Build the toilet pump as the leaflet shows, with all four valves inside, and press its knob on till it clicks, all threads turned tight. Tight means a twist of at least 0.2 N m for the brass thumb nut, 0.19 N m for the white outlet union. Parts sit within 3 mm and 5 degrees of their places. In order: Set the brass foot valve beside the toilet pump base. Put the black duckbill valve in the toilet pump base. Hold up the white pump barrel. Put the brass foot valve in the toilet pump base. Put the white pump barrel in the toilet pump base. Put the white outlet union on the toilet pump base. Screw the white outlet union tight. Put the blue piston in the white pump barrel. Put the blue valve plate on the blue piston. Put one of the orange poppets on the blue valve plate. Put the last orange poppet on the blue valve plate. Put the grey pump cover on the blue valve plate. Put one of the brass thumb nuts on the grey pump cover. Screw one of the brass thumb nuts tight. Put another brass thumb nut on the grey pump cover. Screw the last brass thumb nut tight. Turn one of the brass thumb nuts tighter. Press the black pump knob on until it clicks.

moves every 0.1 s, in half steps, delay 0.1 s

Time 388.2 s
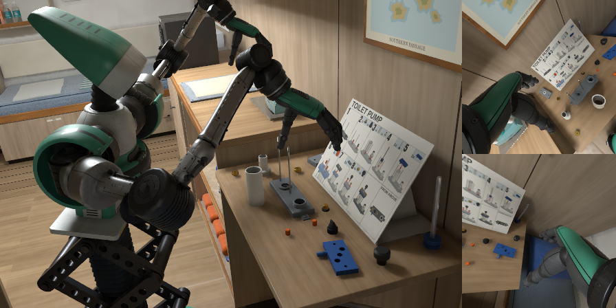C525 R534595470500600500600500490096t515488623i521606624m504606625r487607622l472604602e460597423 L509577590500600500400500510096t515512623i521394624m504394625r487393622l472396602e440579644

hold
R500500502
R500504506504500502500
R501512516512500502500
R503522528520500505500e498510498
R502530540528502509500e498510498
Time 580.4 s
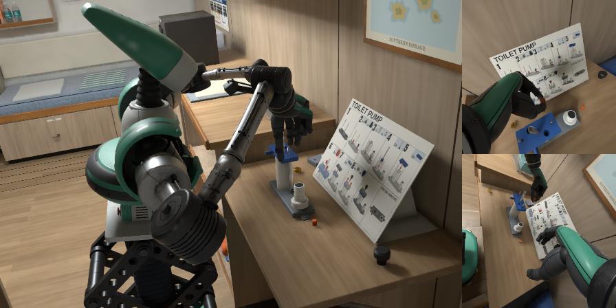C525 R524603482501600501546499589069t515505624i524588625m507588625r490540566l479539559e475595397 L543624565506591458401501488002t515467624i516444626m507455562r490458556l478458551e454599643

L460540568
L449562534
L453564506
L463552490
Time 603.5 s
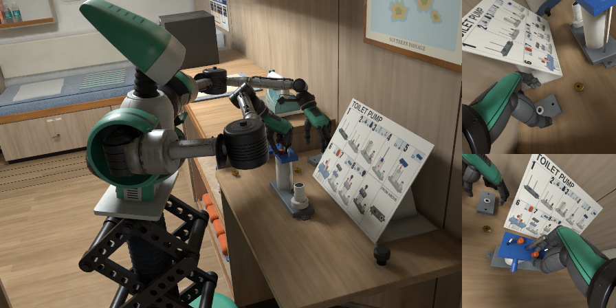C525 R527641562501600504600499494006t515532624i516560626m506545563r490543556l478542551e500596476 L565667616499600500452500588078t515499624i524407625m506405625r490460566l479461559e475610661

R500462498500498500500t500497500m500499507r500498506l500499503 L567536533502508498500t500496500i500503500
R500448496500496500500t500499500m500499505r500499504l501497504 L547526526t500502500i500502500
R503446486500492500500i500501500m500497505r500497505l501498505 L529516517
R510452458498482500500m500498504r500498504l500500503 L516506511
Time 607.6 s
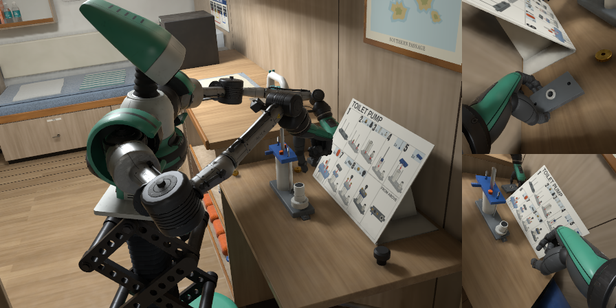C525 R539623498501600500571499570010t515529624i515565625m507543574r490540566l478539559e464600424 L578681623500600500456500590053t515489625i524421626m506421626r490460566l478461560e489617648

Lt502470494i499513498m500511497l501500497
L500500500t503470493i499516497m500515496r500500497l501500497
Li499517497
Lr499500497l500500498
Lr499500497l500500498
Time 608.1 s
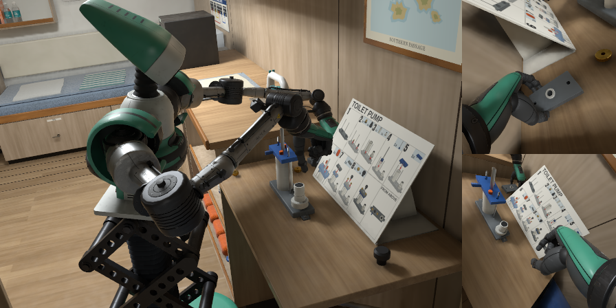C525 R539623498501600500571499570010t515529624i515565625m507543574r490540566l478539559e464600424 L579681623500600500456500590050t515486624i524421625m506421625r491460561l480461556e489617648

hold
L498496500m499515497r500499497l500499498
L498484500
L498466500498504500500
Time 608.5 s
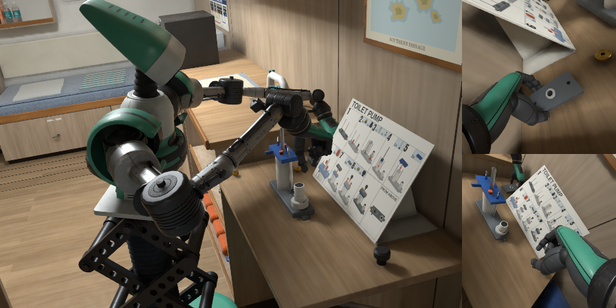C525 R539623498501600500571499570010t515529624i515565625m507543574r490540566l478539559e464600424 L578681623500600500456500590050t515486624i524421625m506421625r490459558l479460553e489617648

L494448496498512500500r500499498l500499498
L487434487500522502500
L473422475500532502500
L462412464500538502500r500498499
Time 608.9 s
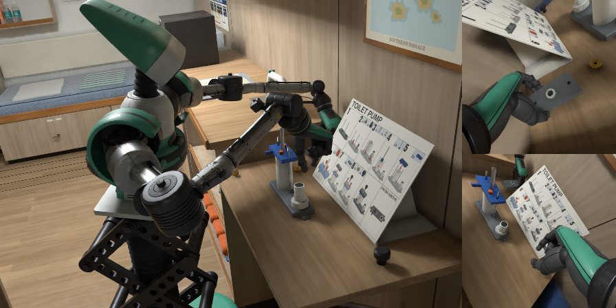C525 R539623498501600500571499570010t515529624i515565625m507543574r490540566l478539559e464600424 L577671622500600500465500594050t516486624i524421625m506421625r490458556l478459551e489614649

L454408456500540502500
L452406450500540502500e500468506
L449412446500540504500e502470502
L449416442500540504500e508472496
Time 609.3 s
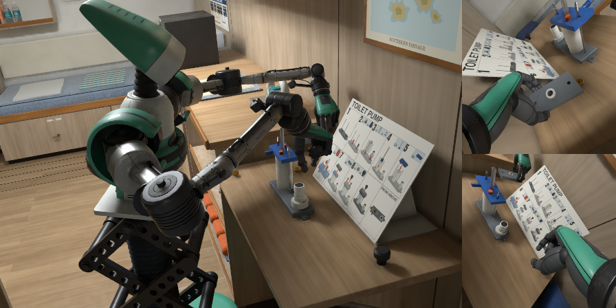C525 R539623498501600500571499570010t515529624i515565625m507543574r490540566l478539559e464600424 L567651611499600500495500600050t516486624i524421625m506421625r490457556l478459551e489608651

L447420437500542504500
L449422436500542504500
L449428436500540504500
L449432434500540504500
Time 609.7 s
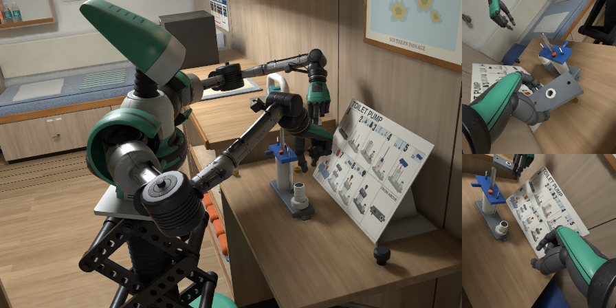C525 R539623498501600500571499570010t515529624i515565625m507543574r490540566l478539559e464600424 L558637601497600501520500598050t516486624i524421625m506421625r490457556l478459551e490604650

L451438434500540504500
L453444434500540504500
L455452436500540502500e528482467
L455458438502542502500e528480465
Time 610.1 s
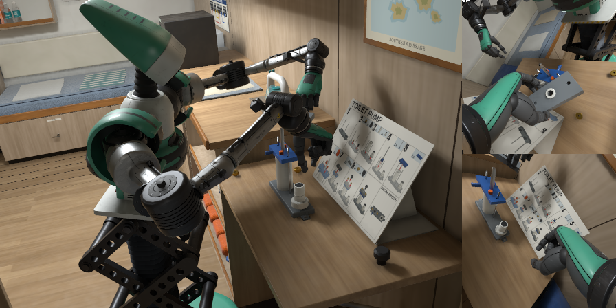C525 R539623498501600500571499570010t515529624i515565625m507543574r490540566l478539559e464600424 L547624586496600502549500587050t516486624i524421625m506421625r490457556l478459551e496601643

L457462440502542502500e528482461
L461470440502540504500e530490455
L465476442500538502500e528492455
L466486446502540502500e522482461
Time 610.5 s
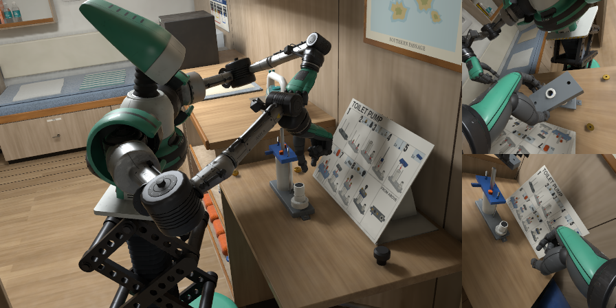C525 R539623498501600500571499570010t515529624i515565625m507543574r490540566l478539559e464600424 L539618574496600504571500570050t516486624i524421625m506421625r490457556l478459551e502598635

L468492450502540502500e520476461
L472498453502540502500e518474461
L476504457502538502500e516474461
L480510465502538502500e514476463
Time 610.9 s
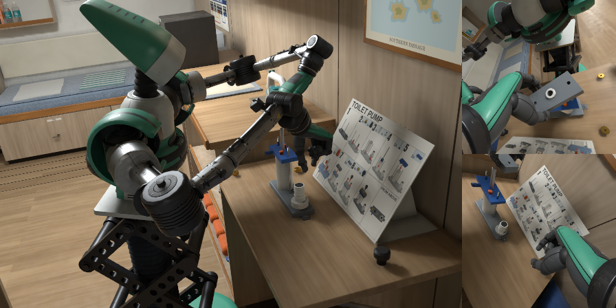C525 R539623498501600500571499570010t515529624i515565625m507543574r490540566l478539559e465600424 L533618564496600507588500548050t516486624i524421625m506421625r490457556l478459551e505593627

L487510475502534502500e509478468
L491510484500530502500e509486472
L494506492500522500500e505486482
L498500496500514500500e500486490
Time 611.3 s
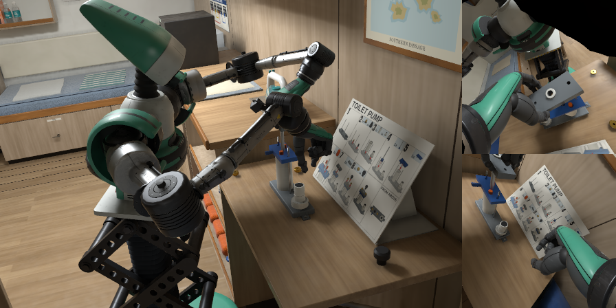C525 R539623498501600500571499570010t515529624i515565625m507543574r490540566l478539559e465600424 L531620561497600508596501528050t516486624i524421625m506421625r490457556l478459551e507590622

L500498498502508500500
hold
hold
hold
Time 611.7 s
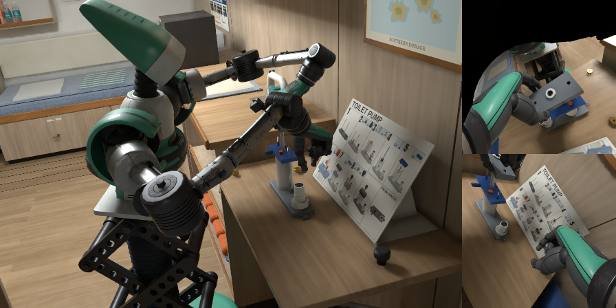C525 R539623498501600500571499570010t515529624i515565625m507543574r490540566l478539559e464600424 L531620560497600509597501524050t516486624i524421625m506421625r490457556l478459551e507588621

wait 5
L498498502
hold
hold
hold
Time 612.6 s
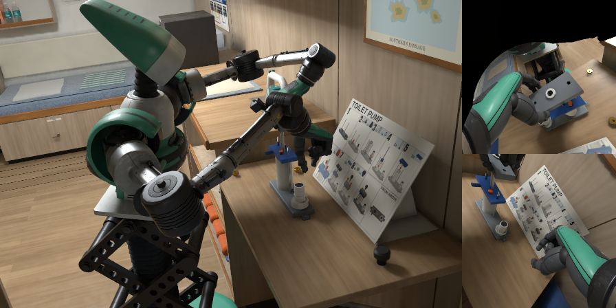C525 R539623498501600500571499570010t515529624i515565625m507543574r490540566l478539559e464600424 L531620561497600509597501524050t516486624i524421625m506421625r490457556l478459551e507588621

L500500500498500500500
L498502500492502500500
L498504500490502500500
L498506502492500500500
L498508500
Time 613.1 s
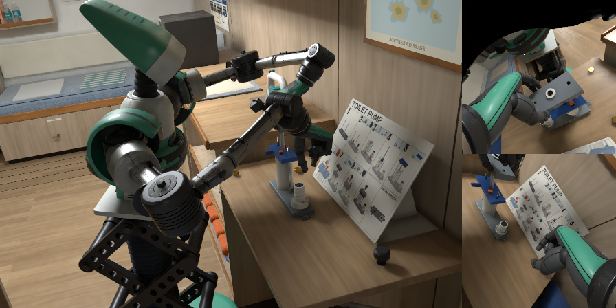C525 R539623498501600500571499570010t515529624i515565625m507543574r490540566l478539559e464600424 L531620560497600504597502524050t516486624i524421625m506421625r490457556l478459551e507589623

L498510500
L500510500
L500510500
L500510500e496498506
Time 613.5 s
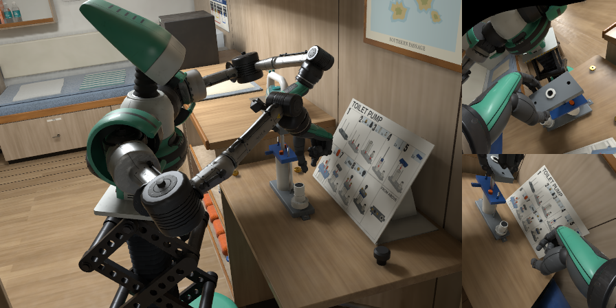C525 R539623498501600500571499570010t515529624i515565625m507543574r490540566l478539559e464600424 L531622560497600503597502524050t516486624i524421625m506421625r490457556l478459551e507590623

L500510500
L500510500
L498512500
L500512500
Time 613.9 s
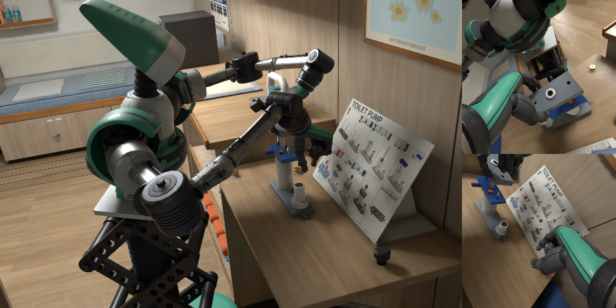C525 R539623498501600500571499570010t515529624i515565625m507543574r490540566l478539559e464600424 L531625560497600503597502524050t516486624i524421625m506421625r490457556l478459551e507590624

L500510500
L500510500
L498510500
L500510500
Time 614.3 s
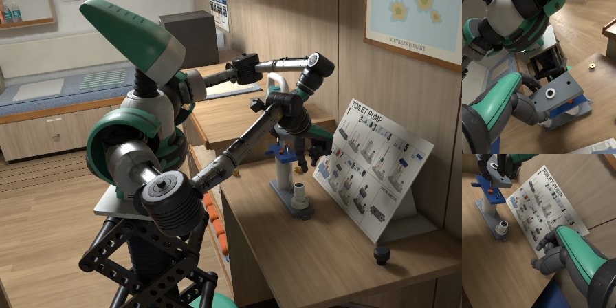C525 R539623498501600500571499570010t515529624i515565625m507543574r490540566l478539559e464600424 L531627560497600503597502524050t516486624i524421625m506421625r490457556l478459551e507592624

L500510500
L500510500
L498510500
L500510500
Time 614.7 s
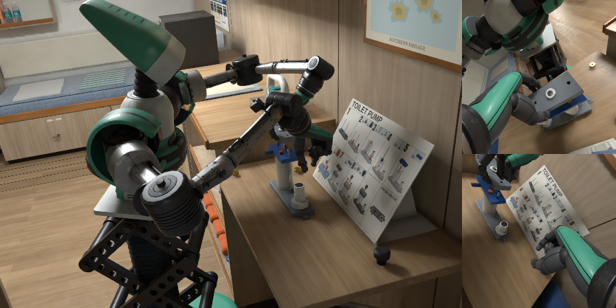C525 R539623498501600500571499570010t515529624i515565625m507543574r490540566l478539559e464600424 L531630560497600503597502524050t516486624i524421625m506421625r490457556l478459551e507593624

L500512500
L500512500
L500510500
L500510500
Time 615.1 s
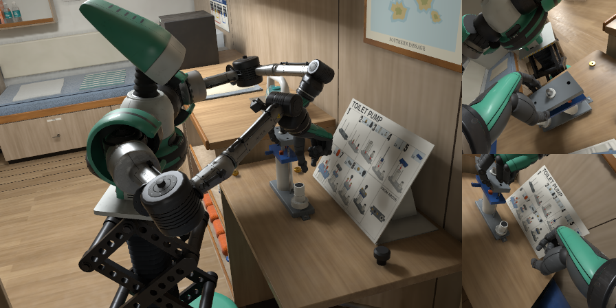C525 R539623498501600500571499570010t515529624i515565625m507543574r490540566l478539559e464600424 L531632560497600503597502524050t516486624i524421625m506421625r490457556l478459551e507594625

L500510500
L498510500
L498510500
L500512500
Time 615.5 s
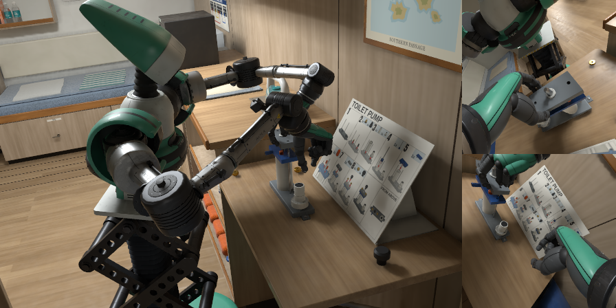C525 R539623498501600500571499570010t515529624i515565625m507543574r490540566l478539559e464600424 L531634560497600503597502524050t516486624i524421625m506421625r490457556l478459551e507595625

L500510500
L500510500
L500510500
L500512500e500498500
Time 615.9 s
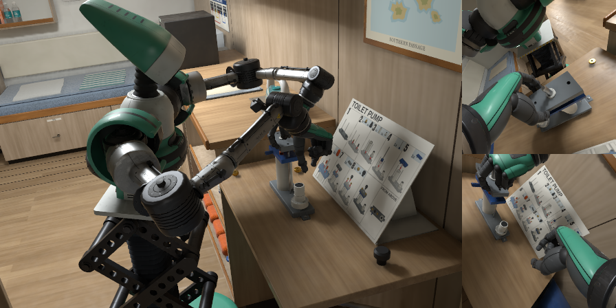C525 R539623498501600500571499570010t515529624i515565625m507543574r490540566l478539559e464600424 L531637560497600503597502524050t516486624i524421625m506421625r490457556l478459551e507597625

L500510500
L500510500
L500510500
L498512500
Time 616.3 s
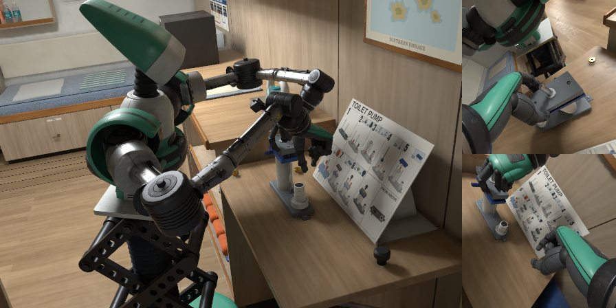C525 R539623498501600500571499570010t515529624i515565625m507543574r490540566l478539559e464600424 L531639560497600503597502524050t516486624i524421625m506421625r490457556l478459551e507596625

L498510500
L500510500
L500510500
L500508500
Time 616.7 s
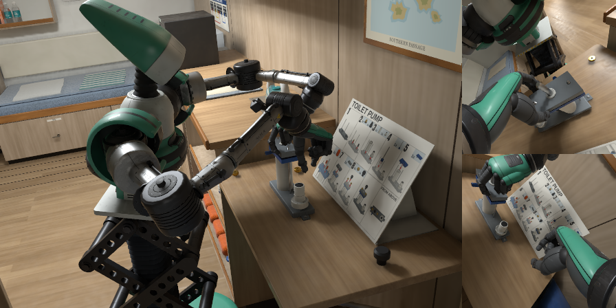C525 R539623498501600500571499570010t515529624i515565625m507543574r490540566l478539559e464600424 L531641560497600503597502524050t516486624i524421625m506421625r490457556l478459551e507598625

hold
L500500500
hold
Lt501470493i498517497m501514496
Lt500477496i498513499m501511498
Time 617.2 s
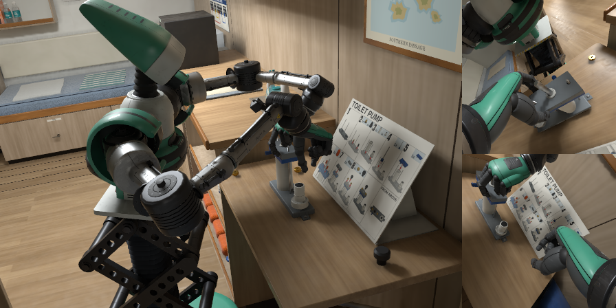C525 R539623498501600500571499570010t515529624i515565625m507543574r490540566l478539559e464600424 L531643560498600503597502524050t516486624i524421625m506421625r490457556l478459551e507598625

Lt500492499i499504499m500504499
L500500500500502500500t500501500i500499500m499500500
Lt500501500i500499500m499499500
L500498500500500500500t500501500i500498500m499498500
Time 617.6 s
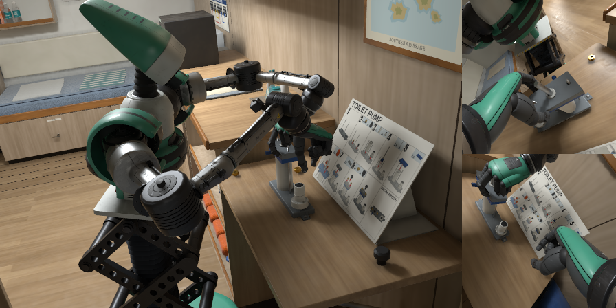C525 R539623498501600500571499570010t515529624i515565625m507543574r490540566l478539559e464600424 L531643560498600503597502523054t516488624i524419625m506419625r490457556l478459551e507598625

Lt500502500i500498500m500498500
Lt500506500i500494500m500494500r500501501l500501501
Lt500508500i500492500m500492500r500501502l501502503
L498496500t500505500i500495500m500495500r500502506l501502505
L498484500r500501504
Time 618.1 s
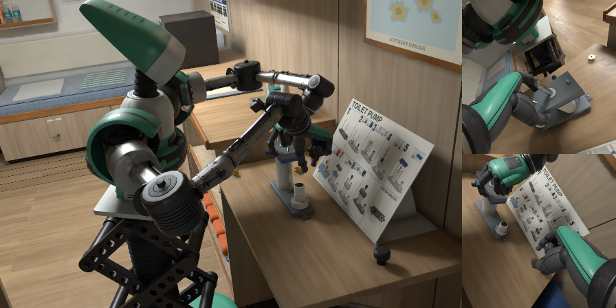C525 R539623498501600500571499570010t515529624i515565625m507543574r490540566l478539559e464600424 L531642560498600503597502524067t516494624i524412625m506412625r490458557l478460553e507598625

L500470500r500503504
L500464500r500501505l500500502
L498470500t499500500
L498482500l500500502
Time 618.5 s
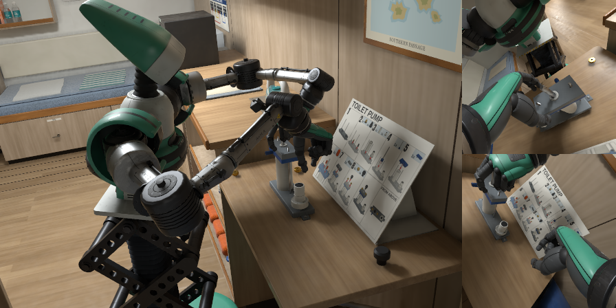C525 R539623498501600500571499570010t515529624i515565625m507543574r490540566l478539559e464600424 L531636560498600503597502524069t515495624i524412625m506412625r491460564l479461557e507596625

L500490500l500500502
Lr500500501
hold
Ll500500501
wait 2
Li499499500m500501500
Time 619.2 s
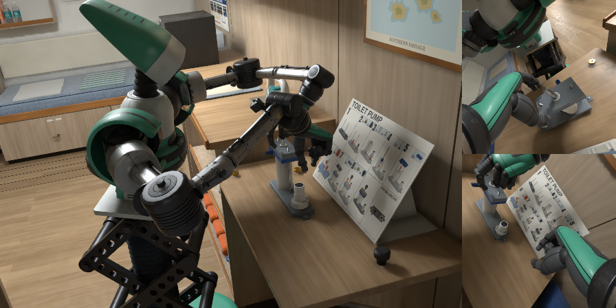C525 R539623498501600500571499570010t515529624i515565625m507543574r490540566l478539559e464600424 L531635560498600503597502524069t515495624i524412625m506412625r491460566l478461560e507596625

Lt500504500i498495500m500511498
Lt500510500i495489500m499534480
Lt500514499i493485499m500541462
Lt501513498i494488498m501531458
hold
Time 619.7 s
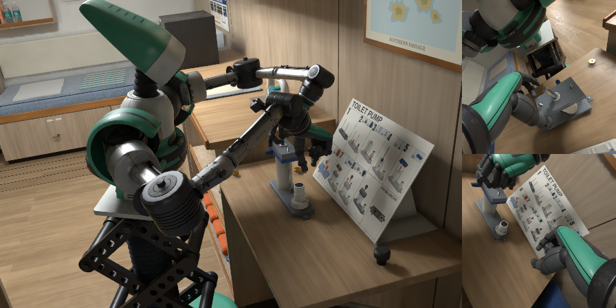C525 R539623498501600500571499570010t515529624i515565625m507543574r490540566l478539559e464600424 L531635560498600503597502524068t515507624i518398625m505450597r491460566l478461560e507596625

Lt500504499m501503488
Lm500501494
Lm500500495
hold
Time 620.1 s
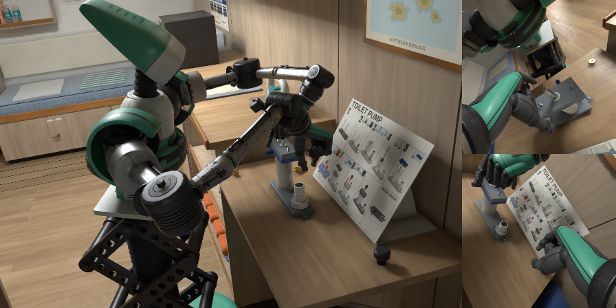C525 R539623498501600500571499570010t515529624i515565625m507543574r490540566l478539559e464600424 L531635560498600503597502524072t515513623i516394624m506457577r491460566l478461560e507596625

hold
L492480510500498500500t500489502i499505502e493486514
L483462521500494500500t500483502i499511502
L468456547498486498500t500484501i499511501
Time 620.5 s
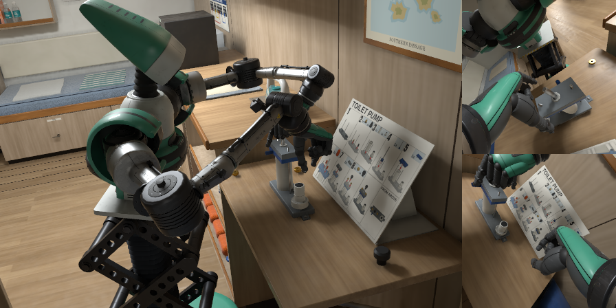C525 R539623498501600500571499570010t515529624i515565625m507543574r490540566l478539559e465600424 L530633561498600503597502524066t515507624i515397624m506457574r491460566l478461560e506594627

L455470570498478498500t500488500i500512500
L448500590498472500500t500489500i500511500
L448530594498468500500t500487500i500512500e419516606
L450556592500466500500t500492500i500512500e409522600
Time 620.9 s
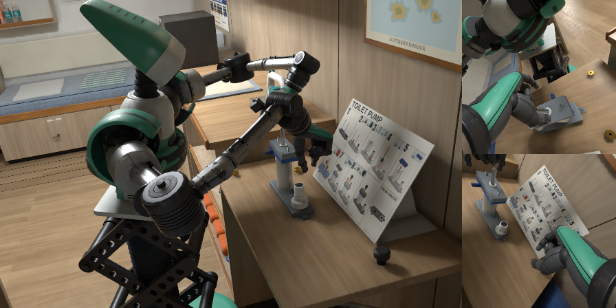C525 R539623498501600500571499570010t515529624i515565625m507543574r490540566l478539559e464600424 L522630575499600502592500539040t515490625i515413625m506457574r491460566l478461560e494595646

L450568584500466500500i500510500e402522589
L448578576500468502500t500498500i500505500
L445582567498470500500i500502500
L441588557498472500500i501504500
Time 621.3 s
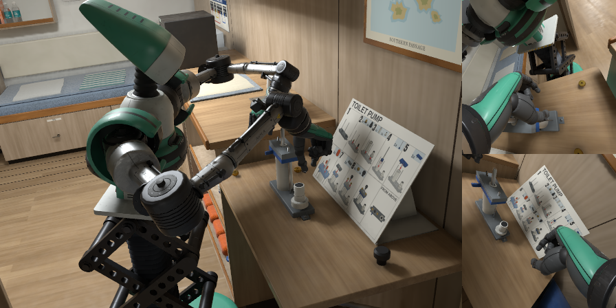C525 R539623498501600500571499570010t515529624i515565625m507543574r490540566l478539559e464600424 L513641590499600501582500557029t515484624i515424625m506457574r491460566l478461560e479598659

L440590549500474500500t501491499i501511499m500500498r500500498l501500498
L436590541500476500500t500499500i501500500m500499500r499500500l501500500
L434590535500478500500i499497500
L437584527500480498500i499494500m500500501r500500501l500500501
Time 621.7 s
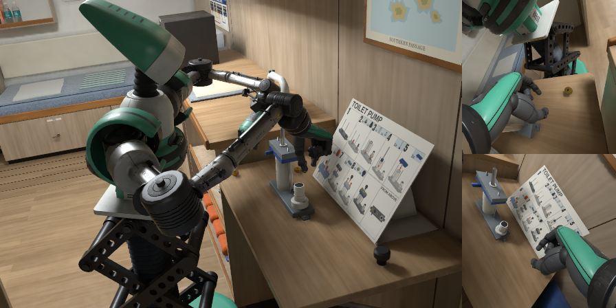C525 R539623498501600500571499570010t515529624i515565625m507543574r490540566l478539559e464600424 L501659600499600501570500571020t515478624i516430625m506457573r490460565l479461559e459602668

L443572521500482498500
L455550514498486500500
L470530509498490500500
R500500500 L484514503500494500500
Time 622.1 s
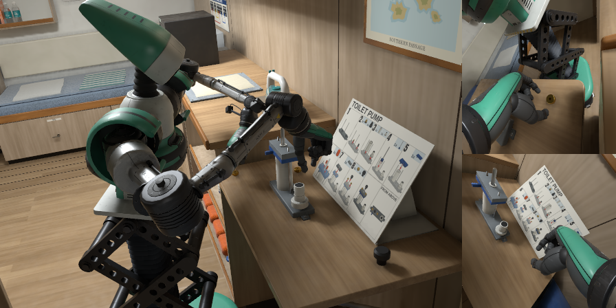C525 R539623498501600500571499570010t515529624i515565625m507543574r490540566l478539559e464600424 L489674605500600500561500579026t515482625i515424625m506457574r490460566l479461559e446601671

L494506502
L498502500
hold
hold
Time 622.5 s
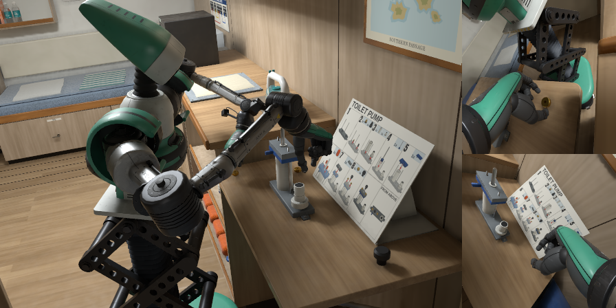C525 R539623498501600500571499570010t515529624i515565625m507543574r490540566l478539559e464600424 L487676606500600500559500581026t515482625i515424625m506457574r490460566l479461559e443600671

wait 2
L500510500t500497500i500501500
L498520502t501491499i501506500m500500499r500500499l500500499
L498524502t500498500i500502500m499500500r499500500l501500500
L500520502t500495499i500504500m500499500l501500500
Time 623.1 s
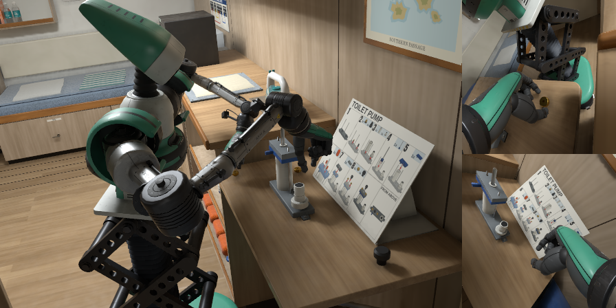C525 R539623498501600500571499570010t515529624i515565625m507543574r490540566l478539559e464600424 L487679606500600500559500581019t515476624i515428625m506457574r490460566l479461559e444601671

L500512500t500503500i500499500m500500501r500500501l500500501
Lt500502500
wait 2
L500500500
Lt500495500i500504500
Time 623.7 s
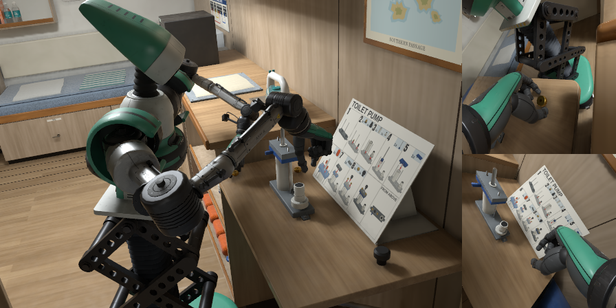C525 R539623498501600500571499570010t515529624i515565625m507543574r490540566l478539559e464600424 L487681606500600500559500581022t515479624i515427625m506457575r490460566l479461560e445601671

Lt500489500i500510500
Lt500489500i500511500
Lt500494500
Lt500498499i500503499m500500499r500500499l500500499
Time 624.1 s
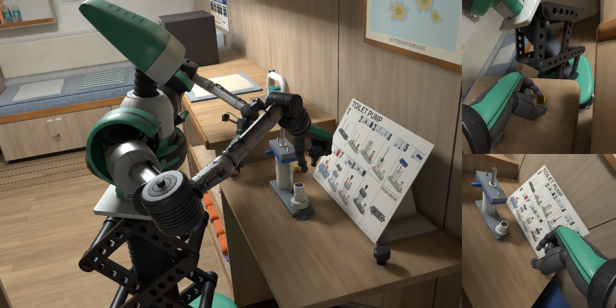C525 R539623498501600500571499570010t515529624i515565625m507543574r490540566l478539559e464600424 L487681606500600500559500581011t515471625i515434626m506457575r490460566l479461560e445601671

Lt501492497i501508497m500500497r500500497l501500497
Lt501487496i502512496
Lm500500497r500500497
Lt501486496i502513496m500500497r500500497l501500497
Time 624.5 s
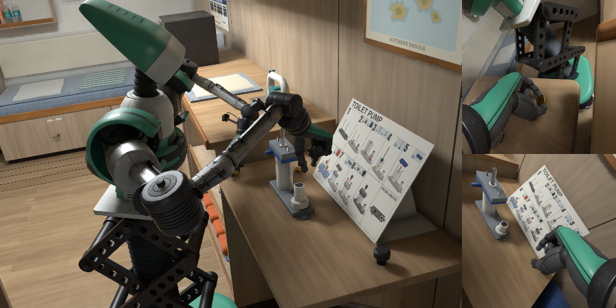C525 R539623498501600500571499570010t515529624i515565625m507543574r490540566l478539559e464600424 L487681606500600500559500581009t515470624i516435625m506457572r490460563l479461557e445601671

Lm500500497r500500497
Lm500500497r500500497
Lm500500497r500500497l500500498
hold
L500496500m500500497r500499497l500499498
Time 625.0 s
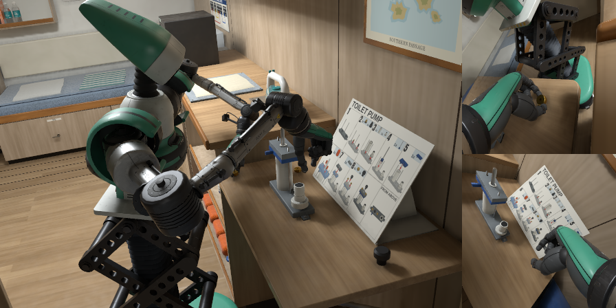C525 R539623498501600500571499570010t515529624i515565625m507543574r490540566l478539559e464600424 L487681606500600500559500581009t515470624i516435625m507456567r491460559l479461554e445601671

L500482500
L500464496m500500497l500499499
L503446480
L508436460m500499498r499499499l500499499
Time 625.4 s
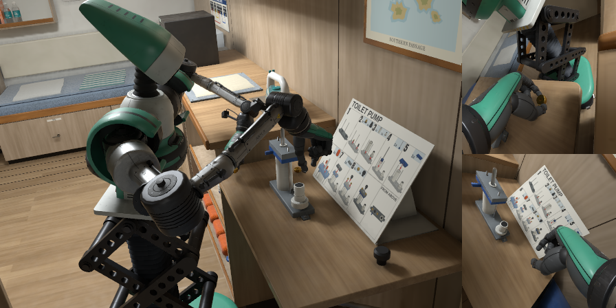C525 R539623498501600500571499570010t515529624i515565625m507543574r490540566l478539559e464600424 L487677605500600500559500581009t515470624i516435625m507456564r491460557l479460552e444600671

L517428437502502500500
L524426421
L534426414500504500500m500499500r500498499l500499499
L540428414500506500500
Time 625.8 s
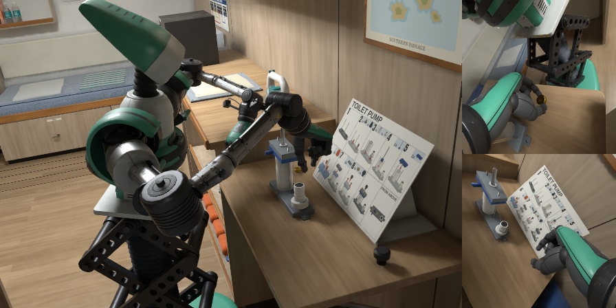C525 R539623498501600500571499570010t515529624i515565625m507543574r490540566l478539559e464600424 L491662592500600501560499580010t515470624i516435625m507455563r490459557l478459551e451601670

L546430414e608494463
L550430416498504500500
L556430419498506500500
L558432421
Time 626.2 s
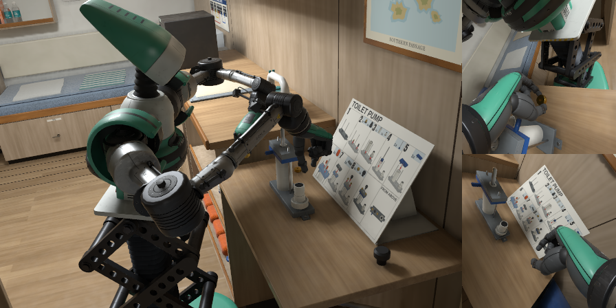C525 R539623498501600500571499570010t515529624i515565625m507543574r490540566l478539559e465600424 L502646573500600501563499578010t515470624i516435625m507455563r490457556l478458551e477600660

L562436421500506500500
L564438423
L570440421e574474421
L573450429e564472419
